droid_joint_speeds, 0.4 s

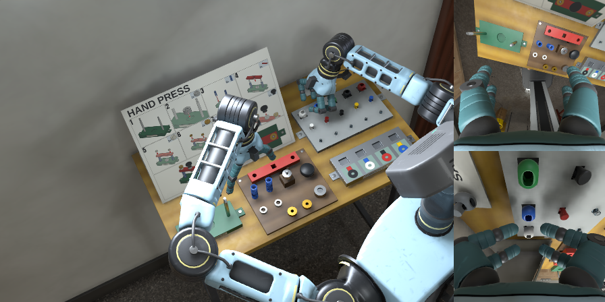R joints 52 30 -40 61 -113 86 28, 600 -222 27, 9 36 -93, -97 23 0, 27, tips 19 -22 109, 19 22 109, -19 22 109, -19 -22 109. L joints 106 36 -90 98 -76 97 -27, 466 120 244, 0 0 -100, 0 -100 0, 112, tips 19 66 131, 19 -66 131, -19 -66 131, -19 66 131. Torso joints 677. Base. Camera -139 514 1458, 47 -27 -84, -64 -77 -11

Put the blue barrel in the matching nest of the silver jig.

[-0.03, -0.03, -0.02, -0.09, -0.01, -0.08, -0.06, 0.75, 0.000, 0.000, 0.000, 0.000, 0.000, 0.000, 0.000, 0.000, 0.000, 0.000, 0.000, 0.000, 0.00, 0.00, 0.00, 0.00, 0.00, 0.00, 0.00, 0.00, 0.000, 0.000, 0.000, 0.000, 0.000, 0.000, 0.000, 0.000, 0.000, 0.000, 0.000, 0.000, 0.000, 0.000, 0.000, 0.000]
